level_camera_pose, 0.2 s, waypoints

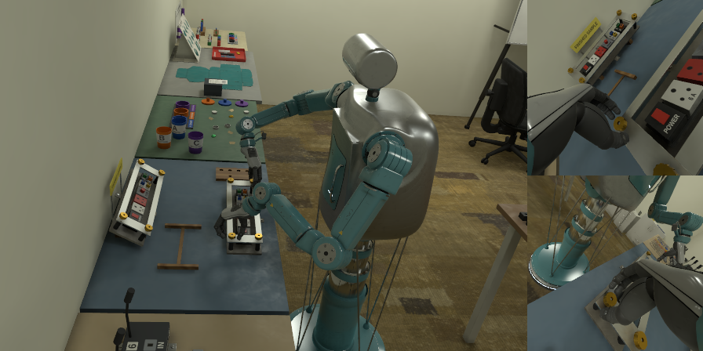R 45 953 1653, 0 100 0, 33 0 -95, 38, tips 15 20 124, 24 73 125, 7 73 126. L -20 953 1279, 0 100 0, 98 0 -19, 37, tips 13 -21 124, 21 -73 126, 4 -73 125. Base. Camera 1023, 4 49 87, 100 -9 0
R511738663500600500533500405038t500500500i500500500m500500500 L495738570500600500598500481037t500500500i500500500m500500500 B500500500

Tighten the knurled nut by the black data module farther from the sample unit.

R511738663500600500532500405039t500499500m500499500 L495738570500600500598500481036t502500500i500499499
